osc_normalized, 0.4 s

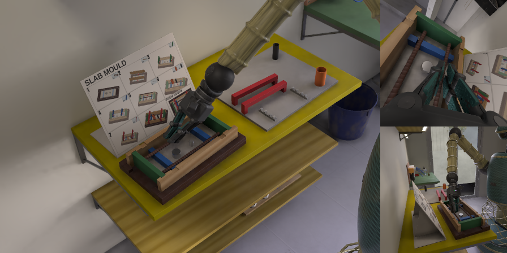R 739 174 73, 30 64 -70, 95 -14 28, 9. Base. Camera -64 958 1141, 50 -54 -68, -77 -63 -7

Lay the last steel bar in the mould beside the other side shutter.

[0.003, -0.001, -0.031, 0.000, 0.000, 0.000, 1.00, 0.000, 0.000, 0.000]
